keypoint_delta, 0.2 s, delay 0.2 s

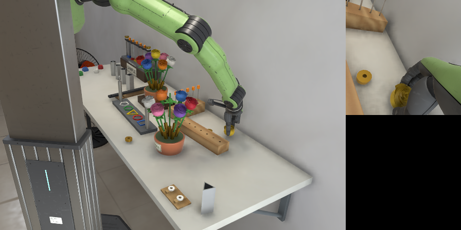R 245 613 1097, 2 100 0, 31 0 95, 35, tips 15 22 124, 24 72 125, 6 71 125, -10 42 57. Base. Camera 1492, 1 45 89, 100 -2 0

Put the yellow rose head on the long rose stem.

R445492591564491496544494471t502528492i498485496m501486495r500500500 B500500500
